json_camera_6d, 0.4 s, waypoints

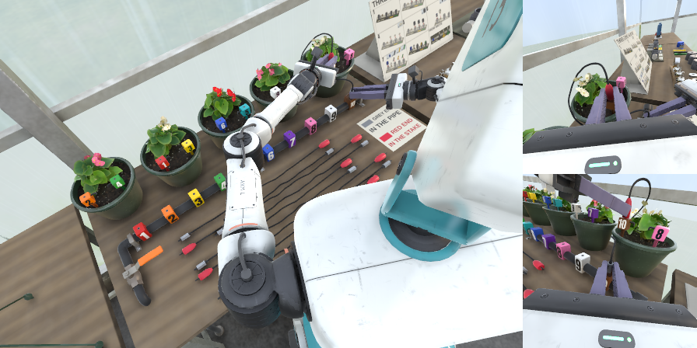R 337 -295 1042, -85 -10 52, 38 -80 46, 13. L 238 -396 987, 49 -57 65, 87 35 -35, 17. Base. Camera 813, -12 -55 -83
{"right": {"position": [0.337, -0.295, 1.042], "rotation": [-0.372, -0.591, -0.716, 0.381, -0.800, 0.463], "gripper": 0.013}, "left": {"position": [0.238, -0.396, 0.987], "rotation": [0.031, -0.739, -0.673, 0.869, 0.352, -0.347], "gripper": 0.017}, "base": [0.000, 0.000, 0.000]}

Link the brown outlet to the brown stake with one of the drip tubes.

{"right": {"position": [0.336, -0.297, 1.040], "rotation": [-0.428, -0.601, -0.675, 0.368, -0.798, 0.478], "gripper": 0.000}, "left": {"position": [0.238, -0.399, 0.989], "rotation": [0.060, -0.779, -0.624, 0.873, 0.344, -0.346], "gripper": 0.000}, "base": [0.000, 0.000, 0.000]}
